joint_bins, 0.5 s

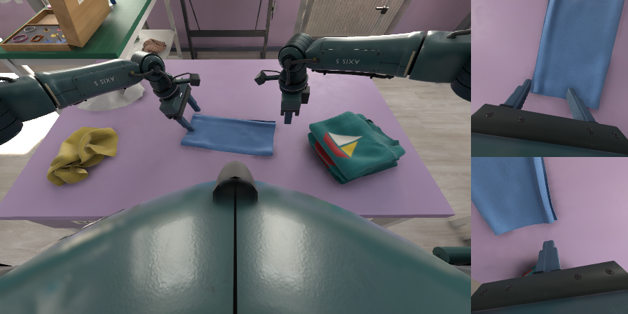R joints 90 27 -107 82 -93 79 -24, 518 -162 873, 1 -14 -99, 98 -18 3, 0. L joints 75 36 -91 77 -87 61 -63, 552 139 843, 9 -34 -93, -97 17 -15, 70. Torso joints 396. Base. Head 0 57. Camera 98 0 1311, 54 0 -84, 0 -100 0

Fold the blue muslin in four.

132 141 142 144 141 123 127 0 128 128 128 128 128 128 128 162 128 128 128 128 128 128
